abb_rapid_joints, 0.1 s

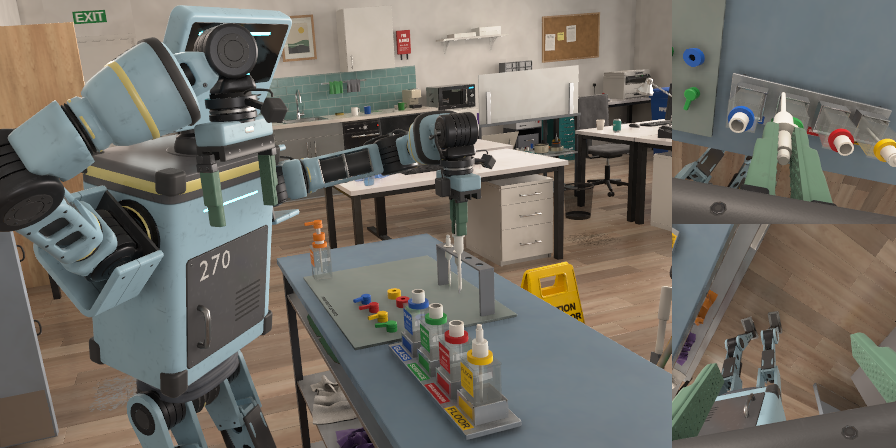R joints 146 50 -96 101 -55 111 -124, 361 -269 1335, 0 0 -100, 0 -100 0, 110. L joints 108 46 -80 92 -84 105 -88, 487 276 1158, -1 1 -100, 71 -71 -1, 11. Torso joints 505. Base. Camera 886 -922 1515, -49 84 -25, 87 48 -9
T_ROB_R: MoveAbsJ [145.8,49.9,-96.3,100.8,-54.9,111.5,-123.7], vmax, fine, tool0;
T_ROB_R: g_MoveTo 110.0;
T_ROB_L: MoveAbsJ [107.8,46.1,-80.2,91.9,-84.2,105.3,-88.0], vmax, fine, tool0;
T_ROB_L: g_MoveTo 11.3;
Set_torso [505.3];
Set_base [0.0,0.0,0.0];

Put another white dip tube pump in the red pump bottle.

T_ROB_R: MoveAbsJ [145.6,49.9,-96.5,100.9,-55.0,111.4,-123.8], vmax, fine, tool0;
T_ROB_L: MoveAbsJ [110.3,38.4,-84.3,88.1,-82.3,102.4,-84.2], vmax, fine, tool0;
T_ROB_L: g_MoveTo 0.3;
